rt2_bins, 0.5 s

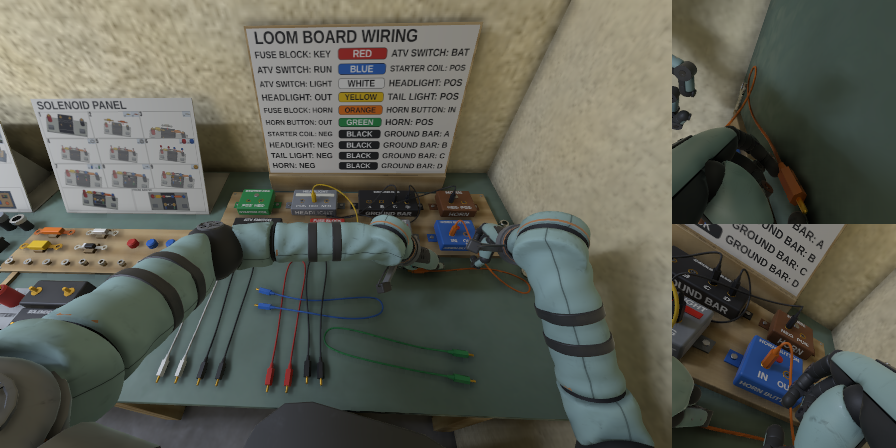R 501 -167 81, 2 17 -98, 99 -10 0, 11, tips 14 23 90, 14 56 92, 5 36 62. L 500 -70 0, 36 8 -93, -21 98 0, 23, tips 14 -15 91, 13 -64 91, 5 -37 62. Base. Head 14 43. Camera 120 19 545, 64 18 -74, 24 -97 -2

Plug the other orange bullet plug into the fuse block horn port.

0 128 128 128 128 128 128 221 128 128 128 128 128 128 128 128 128 117 126 131 128 128 128 184 128 128 128 128 128 128 128 128 128 128 128 128 128 128
